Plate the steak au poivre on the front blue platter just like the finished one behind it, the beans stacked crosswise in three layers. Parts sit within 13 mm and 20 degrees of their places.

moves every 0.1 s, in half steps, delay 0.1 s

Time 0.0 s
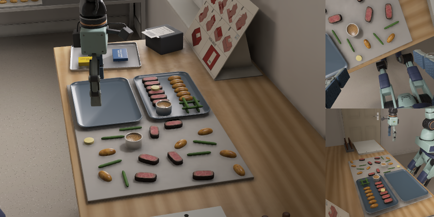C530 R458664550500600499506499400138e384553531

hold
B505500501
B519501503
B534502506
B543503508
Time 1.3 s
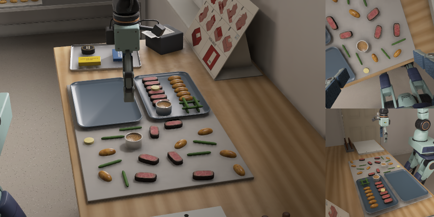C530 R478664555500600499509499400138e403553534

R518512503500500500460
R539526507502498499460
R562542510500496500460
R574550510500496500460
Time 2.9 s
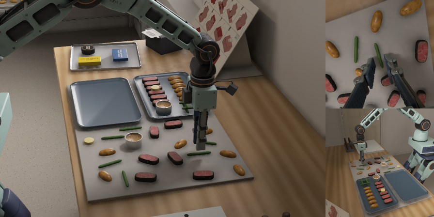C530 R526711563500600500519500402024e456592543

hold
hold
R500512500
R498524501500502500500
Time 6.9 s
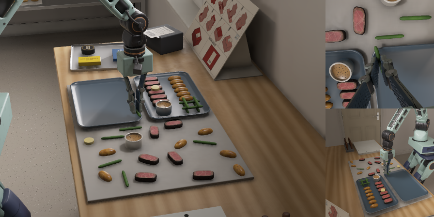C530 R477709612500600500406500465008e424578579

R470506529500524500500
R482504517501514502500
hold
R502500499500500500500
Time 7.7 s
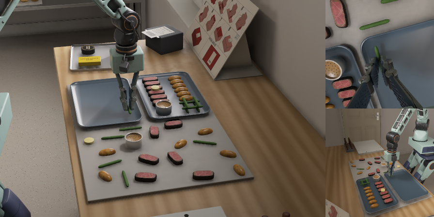C530 R473710616500600500403500476008e421578582

R502524499
R500518500
R500512500
R500508500500500500510
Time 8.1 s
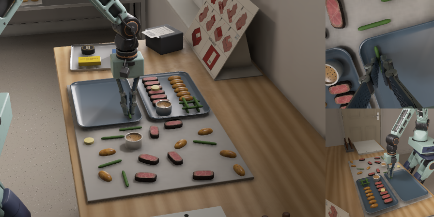C530 R473715616500600500403500476008e423581584

hold
hold
hold
hold
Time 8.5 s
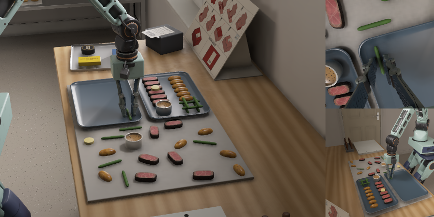C530 R473715616500600500403500476018e423581584

hold
R500480500
R499460493
R501452466
R502460435
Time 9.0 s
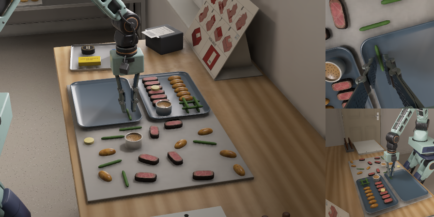C530 R473708613500600500403500476018e421576580

R504474412
R504488399
R504498399
R504500399
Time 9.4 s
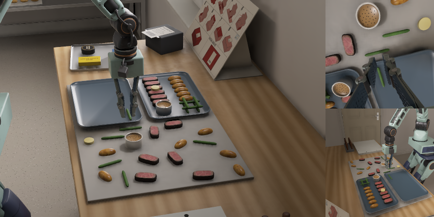C530 R473705593500600500403500476018e421569569

R502500396
R503500398
R503500398
R504500397
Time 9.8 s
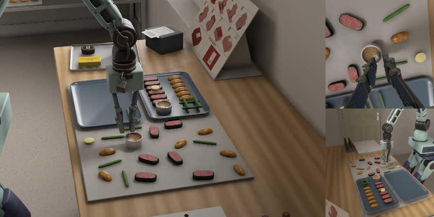C530 R474705571500600501403500476018e422565559

R503500398
R503500398
R504504399
R504512402
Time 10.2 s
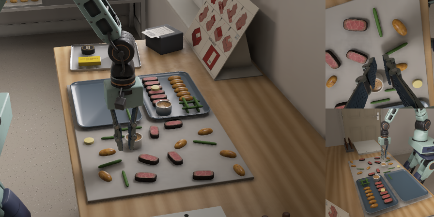C530 R474705549500600501403500476018e425563548

R502524422
R499530447
R500520474
hold
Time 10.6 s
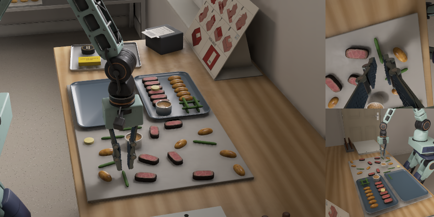C530 R475710537499600501403500476018e430565543

R500500500499498498500
R500500500
hold
R501502502
R498514504
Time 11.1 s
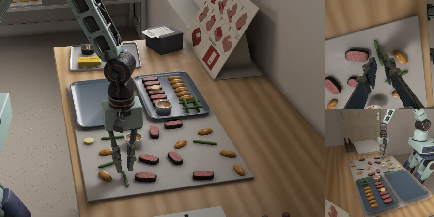C530 R475710537500600500403500475018e430565543

R497526505500498500500
R497528502
R498522501
R500514500
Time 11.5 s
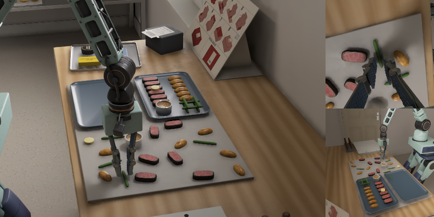C530 R474715537500600500403500474018e434568543

R500508500
hold
hold
R500500500500500500491
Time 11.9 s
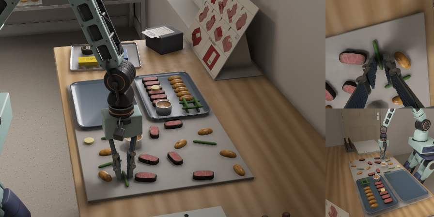C530 R474716537500600500403500474018e434569543

hold
hold
R500500500500500500497
hold
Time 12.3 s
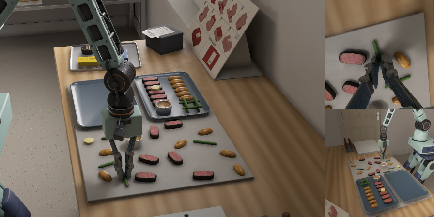C530 R474716537500600500403500474009e434569543

hold
hold
hold
R500478500
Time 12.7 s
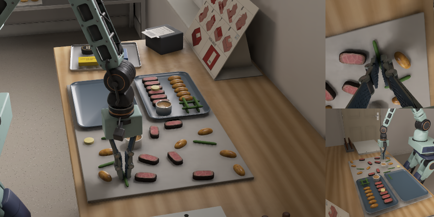C530 R474717537500600500403500474008e434569543

R499458506
R495448532
R493452562
R489470586
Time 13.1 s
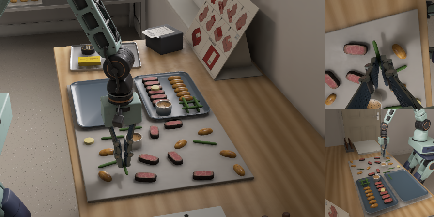C530 R473707544500600500403500474008e425563546

R486486598
R484496602500502500500e483502539
R485500607
R486502604
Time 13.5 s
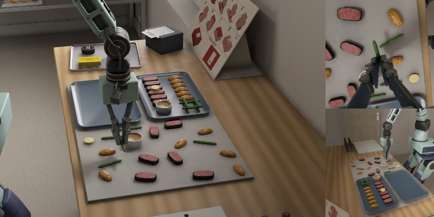C530 R470705566500600499403500475008e421563556

R486500604
R484500602
R484500605
R485500607
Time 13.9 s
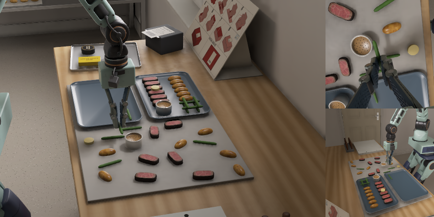C530 R467705588500600499403500475008e417566567

R486500604501502502500
R484504602
R486510601
R490522577502500499500
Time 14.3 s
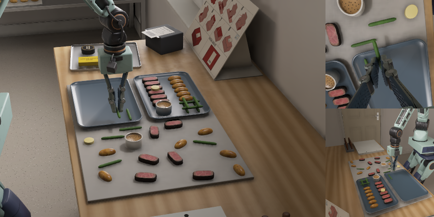C530 R464706613500600499403499476008e415572578

R492528555
R497520525
R499508508
hold
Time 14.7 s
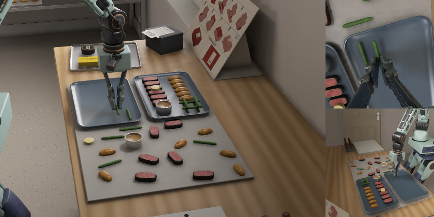C530 R463710618500600499403500476008e416576583

hold
R502510496
R503522495
R502524496
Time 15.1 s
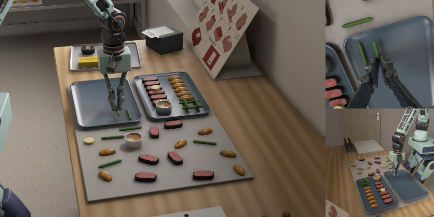C530 R463712617500600500403500476008e417577583

R500518500
R499512498
R500506500500500500510
R500502500
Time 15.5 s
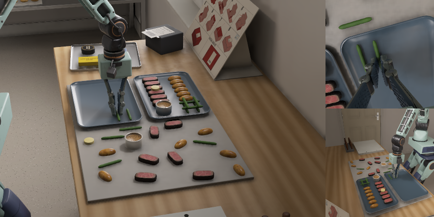C530 R463715617500600500403500476012e418578584

hold
hold
hold
hold
R506480498502498499500
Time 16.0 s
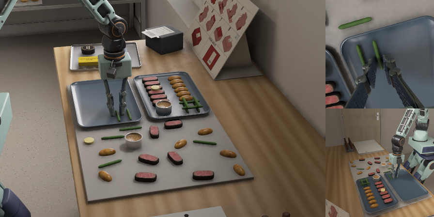C530 R463715617500600500403500476018e418578584

R514462492500492500500
R538466477500480500500
R564484464500470500506
R579494455500464500500
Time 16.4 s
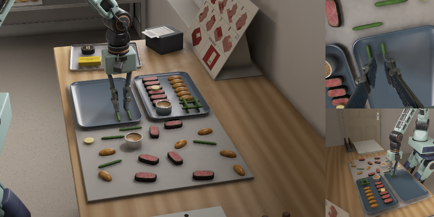C530 R471709613500600500407500463019e421576579

R579498452500462500500
R581500454500460500500
R582500452500460500500
R584500451500462500500
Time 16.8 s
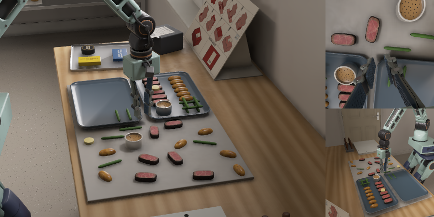C530 R491709601500600500424500435024e433579572

R581500454500462500500
R581502454499460498500
R581502454499460498500
R581500454500462500500
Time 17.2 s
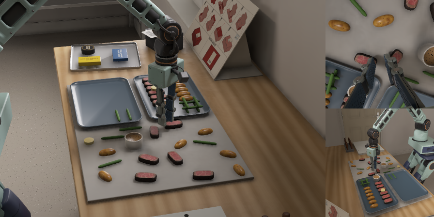C530 R509709591500600500446499416024e444585565

R581500454502462499500
R582502452502460499500
R578502453500462500500
R568506461499468498500
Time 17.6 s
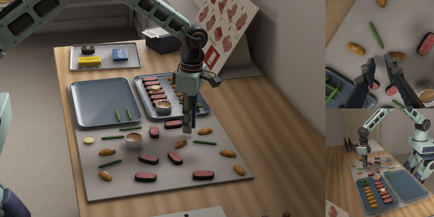C530 R524709582499600500469500405024e454594557

R552508472500474497500
R527506486
R511502494500496500500
hold
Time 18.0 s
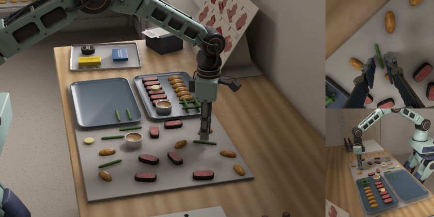C530 R531710578499600500481500402024e458599554

hold
R498514501
R498526501
R498530501
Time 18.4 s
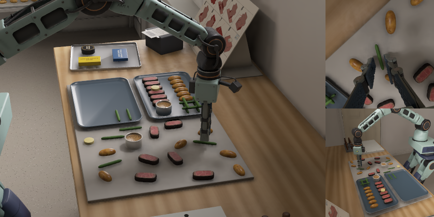C530 R531713578500600500481500402024e458601554

R500524500
R500514500
R501508502
hold
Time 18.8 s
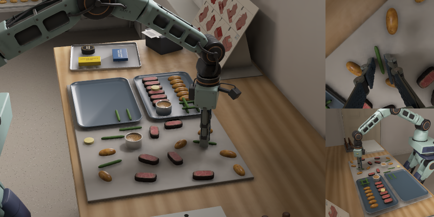C530 R531716578500600500481500402024e459603555

R500502500
R500500500500500500485
hold
hold
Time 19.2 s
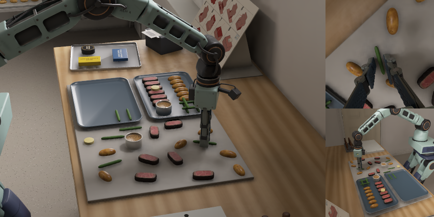C530 R531716578500600500481500402012e459603555

hold
R500500500500500500497
hold
hold
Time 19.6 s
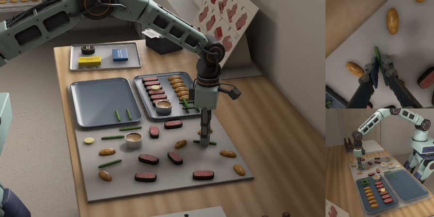C530 R531716578500600500481500402008e459603555

hold
R500478500
R494458502500498500500
R466456522502492499500
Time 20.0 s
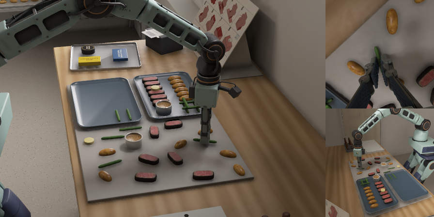C530 R530711578500600500482500402008e458600554

R436468541500486500500
R416482555500484500500
R411492558500484500500
R411498558498484501500
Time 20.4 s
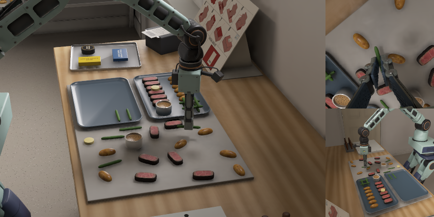C530 R515708589501600501492501400008e449588558

R409500560498482501500
R409500560500482500500
R408500558501484502500
R408500558500484503500
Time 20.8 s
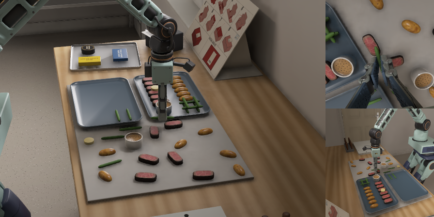C530 R495707602501600500505500400008e440581564

R409500560498482501500
R409498560500482500500
R411500558501484502500
R423500548500486503500
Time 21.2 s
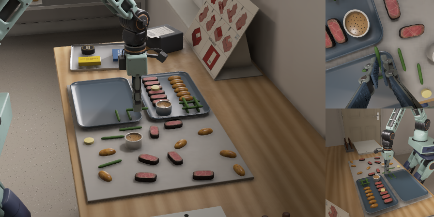C530 R473708616500600500519500402008e431576570

R443500538498490501500
R466500522500494500500
hold
R500500500
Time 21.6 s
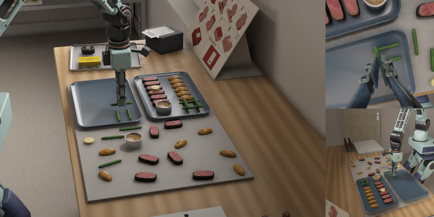C530 R467707620501600500523500403008e427575573

hold
R500500500
hold
R502506499
R502516499
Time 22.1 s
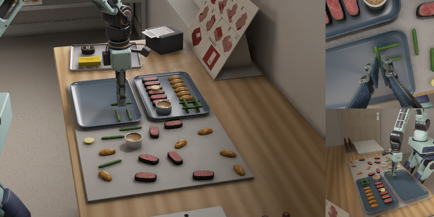C530 R467708620500600500523500403008e428576573

R502522499
R500520500
R500514500500498500500
R500510500
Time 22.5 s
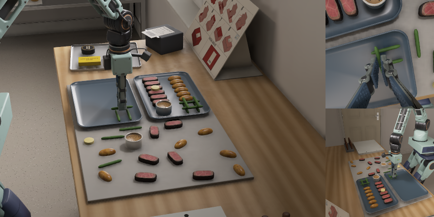C530 R467712619500600500524500403008e429578574

R501506502500500500510
hold
hold
hold
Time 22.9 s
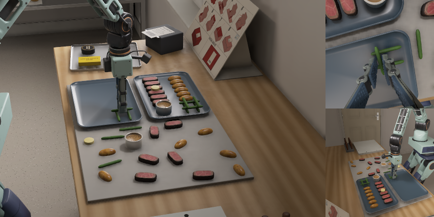C530 R468713620500600500524500403018e430578574

hold
hold
R500480497
R507462492500502500500
R528462470500504500500
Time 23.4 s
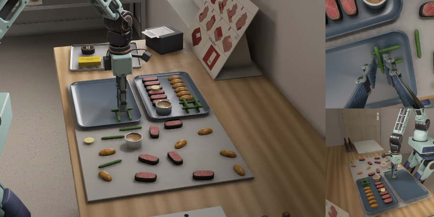C530 R468709619500600500523500403018e428576573

R552474446500508500540
R565488430501510502540
R567494426501510502540
R568500425500508500540
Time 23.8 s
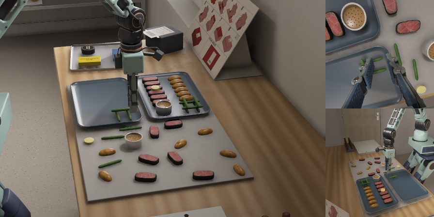C530 R482705603500600501516501401050e433575564

R569502427499508498529
R558504438499508498500
R544504452500506500500
R524504473500504500500
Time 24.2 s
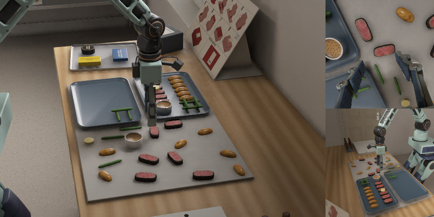C530 R493706592500600501511501401072e438576558

hold
hold
hold
R500522500
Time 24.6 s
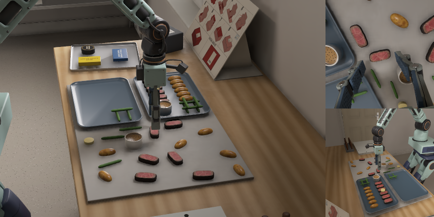C530 R494706591500600501511501401072e439577558

R498542501
R498546501
R500534500e517518505
R500522500e511512501
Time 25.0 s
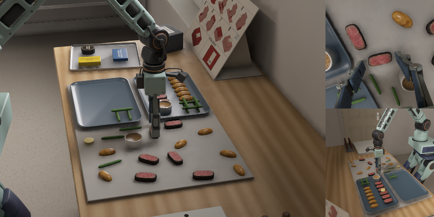C530 R494714591500600500511500401072e442581559

R500510500e506506501
Re503504500
R500502500
hold
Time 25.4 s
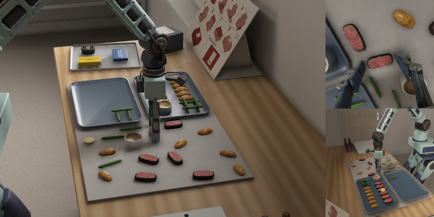C530 R494716591500600501511501401072e443582559

R500500500500500500482
hold
hold
hold
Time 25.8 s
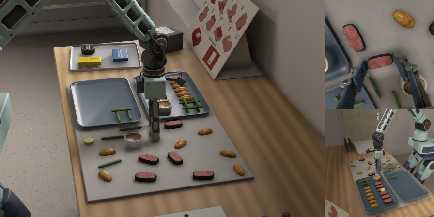C530 R494716591500600501511501401057e443582559

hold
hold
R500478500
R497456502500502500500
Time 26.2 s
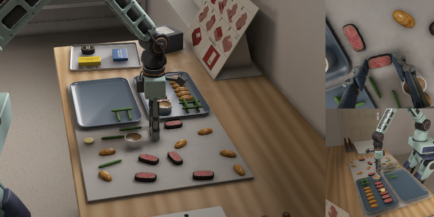C530 R494714591500600500511500401056e442581559

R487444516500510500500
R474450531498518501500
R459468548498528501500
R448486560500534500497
